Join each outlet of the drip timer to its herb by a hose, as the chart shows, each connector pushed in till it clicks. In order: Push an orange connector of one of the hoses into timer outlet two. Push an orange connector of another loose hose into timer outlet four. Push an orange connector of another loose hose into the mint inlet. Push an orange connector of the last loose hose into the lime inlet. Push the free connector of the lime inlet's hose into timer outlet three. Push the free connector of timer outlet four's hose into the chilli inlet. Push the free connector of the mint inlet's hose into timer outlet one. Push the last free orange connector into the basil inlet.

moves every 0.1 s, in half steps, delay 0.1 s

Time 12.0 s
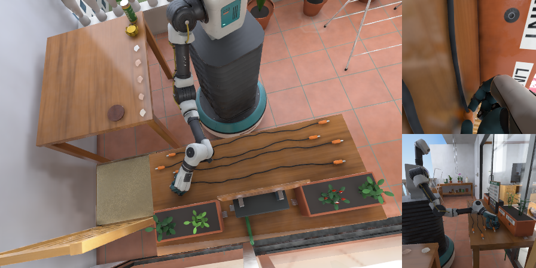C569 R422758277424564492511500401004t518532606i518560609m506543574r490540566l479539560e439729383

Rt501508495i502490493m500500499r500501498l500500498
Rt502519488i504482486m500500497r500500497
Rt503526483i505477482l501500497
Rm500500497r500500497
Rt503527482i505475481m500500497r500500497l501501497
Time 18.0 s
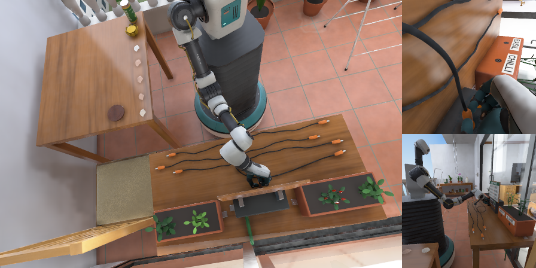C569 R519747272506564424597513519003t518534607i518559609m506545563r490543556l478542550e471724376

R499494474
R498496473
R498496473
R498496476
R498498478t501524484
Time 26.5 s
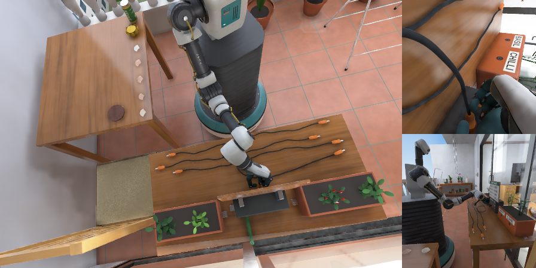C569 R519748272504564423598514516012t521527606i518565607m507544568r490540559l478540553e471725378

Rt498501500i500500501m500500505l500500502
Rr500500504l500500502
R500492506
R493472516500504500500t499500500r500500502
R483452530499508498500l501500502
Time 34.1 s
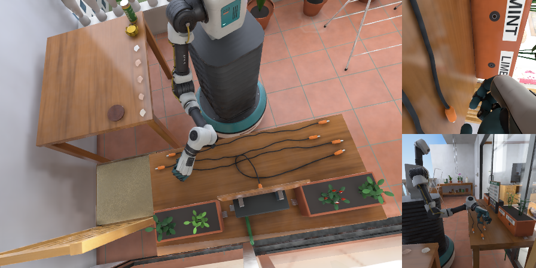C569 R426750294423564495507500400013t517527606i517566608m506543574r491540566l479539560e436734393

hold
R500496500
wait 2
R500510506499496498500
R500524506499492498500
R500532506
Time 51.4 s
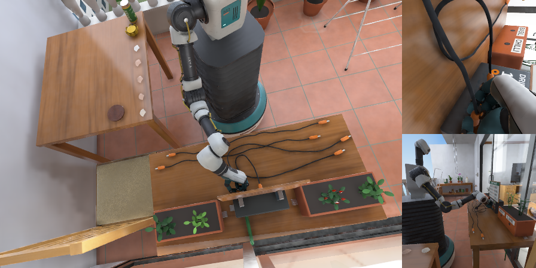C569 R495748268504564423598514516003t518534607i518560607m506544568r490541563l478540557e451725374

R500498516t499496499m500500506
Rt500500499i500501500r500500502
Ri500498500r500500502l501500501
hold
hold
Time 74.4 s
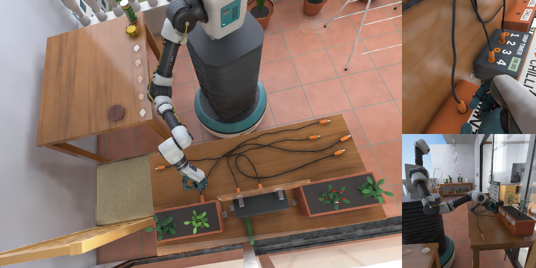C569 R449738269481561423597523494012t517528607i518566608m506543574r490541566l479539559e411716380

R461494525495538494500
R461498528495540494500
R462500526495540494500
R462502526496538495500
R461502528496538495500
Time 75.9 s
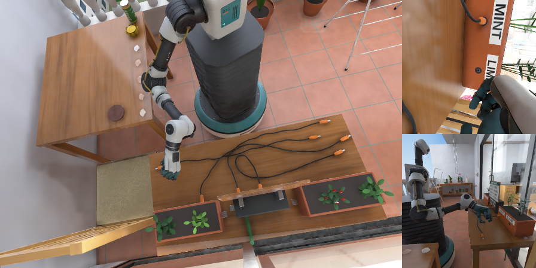C569 R414741291427562470541504409012t517528606i518566608m506543574r490541566l479539559e403720397

R451544535496538495500
R462542529497530497500
R482520515
R497502505500504500500
hold
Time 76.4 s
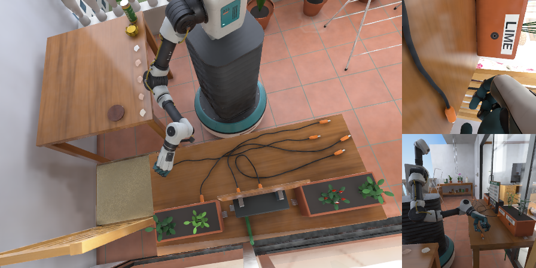C569 R404750298424564489515500401012t517528606i518566608m506543574r490541566l479539559e404722400

hold
R500510503
R498524501
R498534501
R501530502
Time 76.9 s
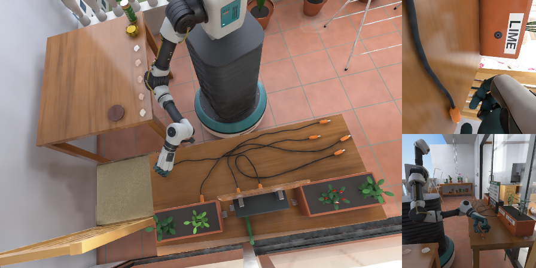C569 R403753298424564490514501401012t517528606i518566608m506543574r490541566l479539559e405723401

R501518502
R501504502497500500500
hold
Rt500505500i500495500
hold
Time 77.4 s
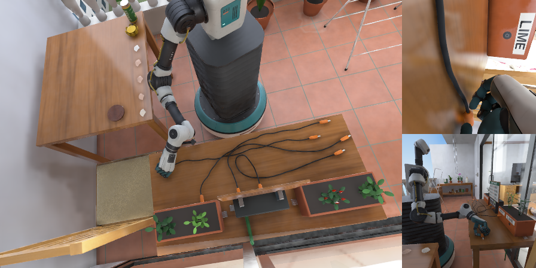C569 R404758298424564489514500401012t517528606i518566608m506543574r490541566l479539559e408725402

Ri500495500
Ri501495500
Ri501495500
Rt500499500i500499500
Rt502508495i502491494m500500498r500500499l500500499
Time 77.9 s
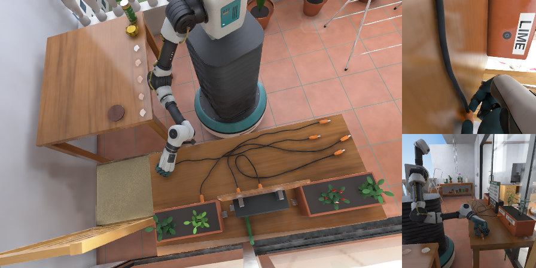C569 R404758298424564489514500401004t517533607i518560608m506543574r490541566l479539559e408725402

Rt503519488i504483487m500500497r500500497l500500497
Rt504525483i505477482m500500497
Rm500500497r500500497
Rt503527482i506475482m500500497r500500497l501501498
Rm500500497l501501498
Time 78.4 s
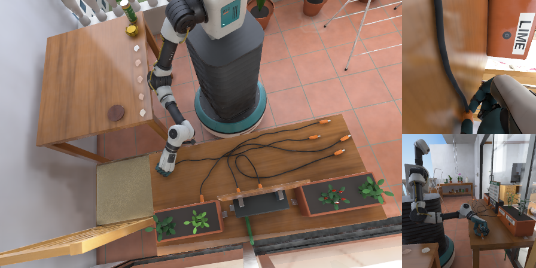C569 R403758298424564489514500401003t518533606i519559607m507543571r490541563l479539556e408725402

Ri506475481m500500497r500500497l501501498
R501494502t503526480m500500497r500500497l500500498
R500482503501496502500
R501468502501492502500m500500497r500501497l500500498
R504466499501484502500
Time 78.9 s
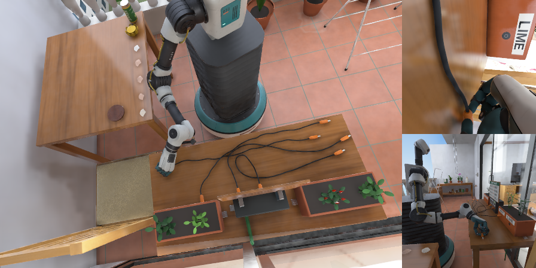C569 R403756298424564488516500401002t518534607i518559608m507544566r490541559l479540553e405723402

R506472495503478503500
R507478489504472505500i506474480m500501498r500501499l500501499
R507484486502468506500
R508486485502464506500
R508486485504464505500i506474479r499501499
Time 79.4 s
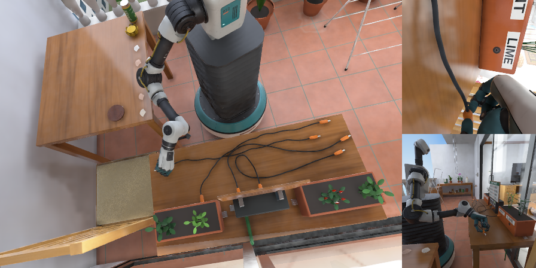C569 R405751295426562474536503407003t518534607i518559608m507544563r490542557l478541551e397716402

R510486484504462505500
R510488484504462505500
R510490484504464505500
R510490481504464505500
R512490480504464505500
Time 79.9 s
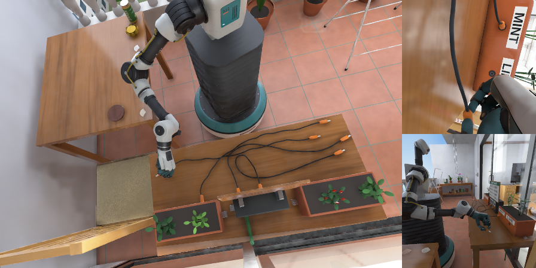C569 R408748290436560452565509424003t518534607i518559608m507545563r489543556l478541551e386702400

R514492476505462506500
R514494473505462506500
R515494472504464505500
R517494470504464505500
R517496470504464505500
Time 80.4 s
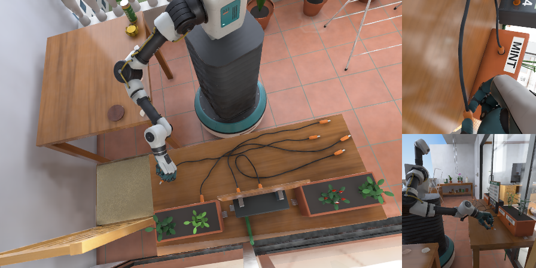C569 R412747282452559435586516451003t518534607i518559609m507545563r489543556l478541551e383695395

R518494469504464505500
R517496470504464505500
R517496473504464507500
R516496476504464507500
R519496476505462506500
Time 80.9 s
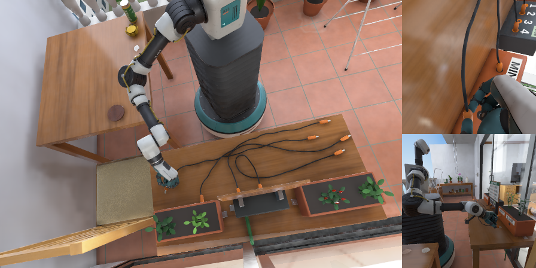C569 R416747273472560425596521482003t518535607i518559609m507545563r489543556l478541551e388697389

R520496478504464505500
R519496476503468503500
R514496473503476503500
R513498466503484503500
R512498464501490502500
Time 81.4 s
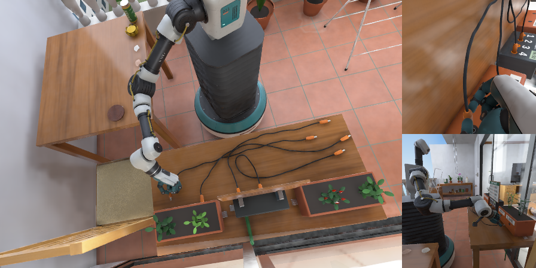C569 R422747265493561421596525511003t518535607i518559609m507545563r489543556l478541551e399702378

R509496477
hold
R500496503
hold
hold
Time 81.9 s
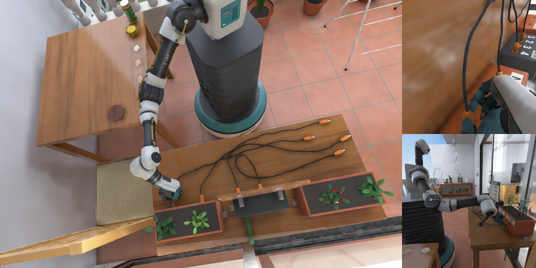C569 R424748260496562422595526516003t518535607i518559609m507545563r489543556l478541551e407704371

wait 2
Rt502525481
hold
R500492500501498502500
R500488497501494502500
R502488496
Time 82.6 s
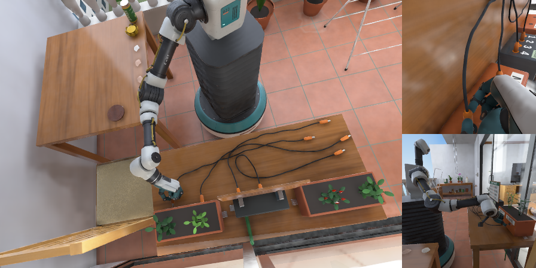C569 R424748259496562422595526516003t518535607i518559609m507545563r489543556l478541551e408704371

R505492496
R503494495
R503496495
R502496493
R502494493
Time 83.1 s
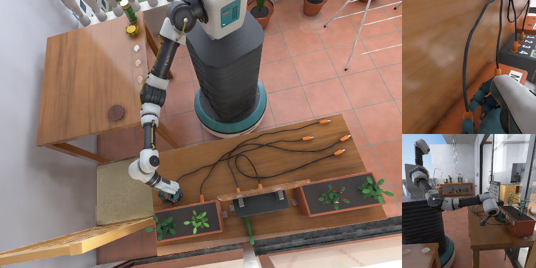C569 R424747257498563422595526518002t518535607i518559609m507545563r489543556l478541551e411703368

R500494494
hold
R500496497500500500500
hold
hold
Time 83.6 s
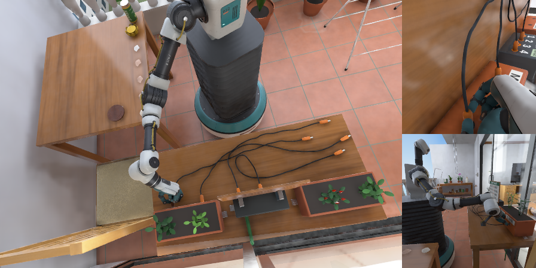C569 R424747257498563422595526519003t518535607i518559608m507545563r489543556l478541551e412702366

hold
R501494502
R501494502
R500494494
R503494487
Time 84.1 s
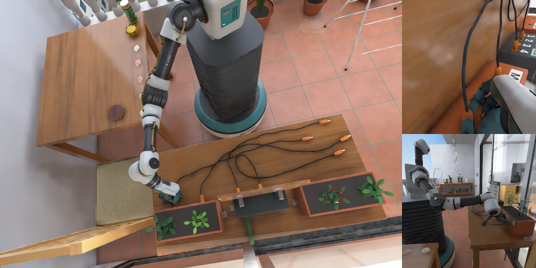C569 R424747256498563422595526519003t518535607i518559609m507545563r489543556l478541551e413702366

R501494483
R503494482
R502494480t504525481i506474480
R503494482
hold
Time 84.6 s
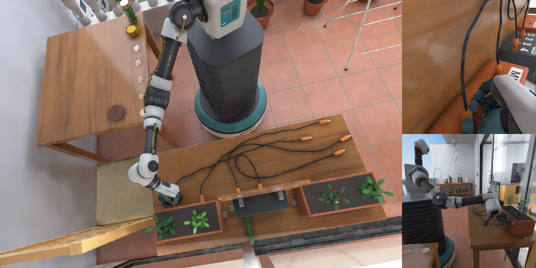C569 R425747254498563422595526519003t518535606i519560608m507545563r489543556l478541551e417701362

hold
R501496492
hold
Rt501522486i505477484
R500496497t500510495i502489495
R500498506t500499500i500501500
R501498507t500497500i500503500
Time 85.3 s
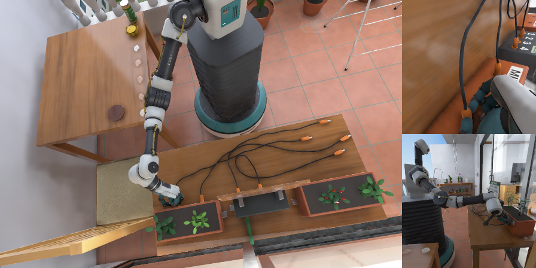C569 R425746254498563422595526519002t520535606i518559608m507545563r489543556l478541551e417701362

R499498506t500495501i499505500
Rt499493502i499506500m500499504r500499502l500499502
Rt498495501m500498507r500498506l501498505
Rt498498500i500502500m500499509r500499505l500499504
R501494504
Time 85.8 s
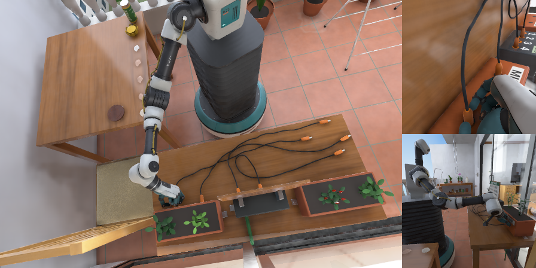C569 R425747254498563422595526519012t519528607i517566608m507543566r490541558l478540553e415701363

R501494504m500501504r500500502l500500502
R503476516502502499500
R506454532502504496500m500500502r500500502
R512452539506510492500r500500502l501500502
R521466540513518487500r500500502
